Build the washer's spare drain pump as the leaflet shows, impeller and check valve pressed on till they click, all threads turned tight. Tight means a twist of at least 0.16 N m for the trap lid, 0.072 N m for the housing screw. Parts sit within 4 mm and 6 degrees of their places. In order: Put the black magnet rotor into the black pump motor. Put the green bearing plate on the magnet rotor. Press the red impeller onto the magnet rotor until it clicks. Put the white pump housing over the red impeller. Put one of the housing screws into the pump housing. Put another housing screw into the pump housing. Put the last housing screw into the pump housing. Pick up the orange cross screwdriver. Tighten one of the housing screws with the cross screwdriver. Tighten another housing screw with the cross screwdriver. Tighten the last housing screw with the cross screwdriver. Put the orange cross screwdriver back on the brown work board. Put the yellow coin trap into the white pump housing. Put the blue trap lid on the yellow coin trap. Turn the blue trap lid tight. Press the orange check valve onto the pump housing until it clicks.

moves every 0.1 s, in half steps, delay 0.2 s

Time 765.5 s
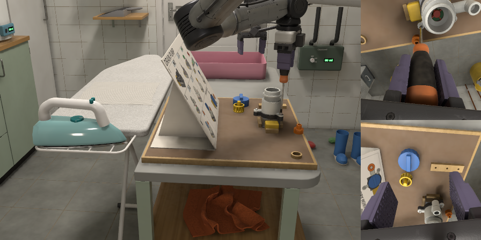C522 R563577610500600500599500515070e641515593 L578573540501600500564500577029e508529496

L498502499499616502500
L497502501499614502500
L498502499501614503500
L498502499502614501500e495454522
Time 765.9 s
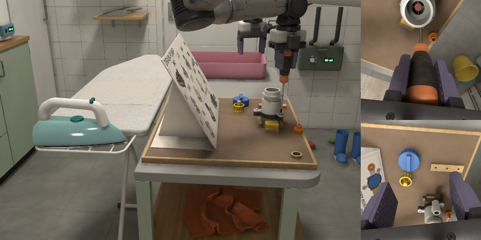C522 R563577610500600500599500515070e641515593 L577573540501600500600499501029e506520501

L497502501501614503500
L499502502501616503500
L499502502501616503500
L497502501502614501500
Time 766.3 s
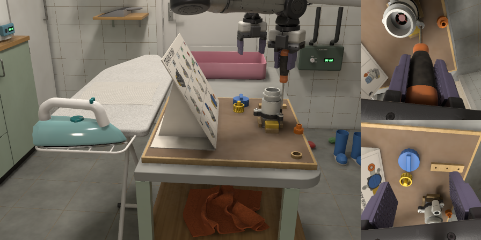C522 R563577610500600500599500515070e641515593 L577573540501600500566499425029e505511505

L497502501502614501500
L499502502501614503500e508460520
L501502503501614503500
L499502502501616503500
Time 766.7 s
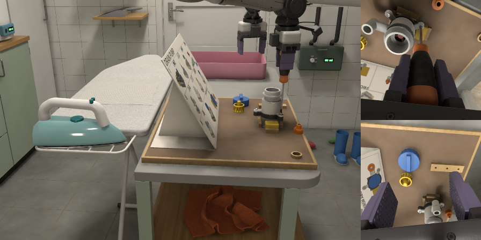C522 R563577610500600500599500515070e641515593 L577573540501600500487500401029e505503508

L500502500502616501500
L500502500502614501500
L500502500501614503500e514466515
L500502500501614503500
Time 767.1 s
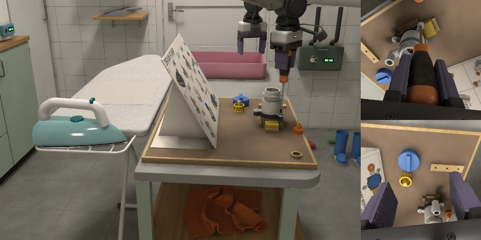C522 R563577610500600500599500515070e641515593 L577573540501600500417500445029e507497511

L500502500500608500500
L500498500500568500500
L500496500501516503500
L500494500501456503500
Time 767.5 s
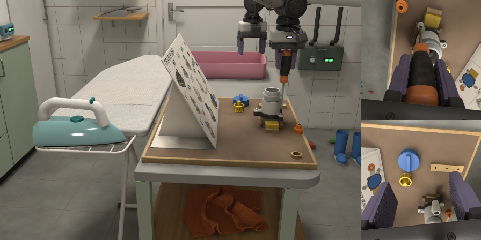C522 R563577610500600500599500515070e641515593 L577573540501600500401501514029e508492513

L497496501499410502500
L497498501500390500500
L500500500502386501500e492522491
L500500500502386501500
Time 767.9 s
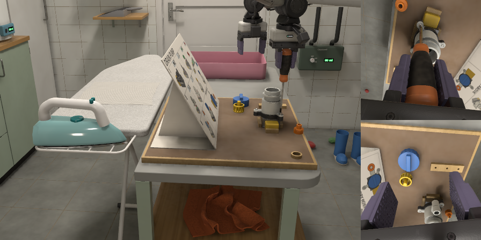C522 R563577610500600500599500515070e641515593 L577572541500600500402500480029e507495512

L500500500500386500500
L499500497500384500500
L501500498500384500500e492530487
L501500498500386500500
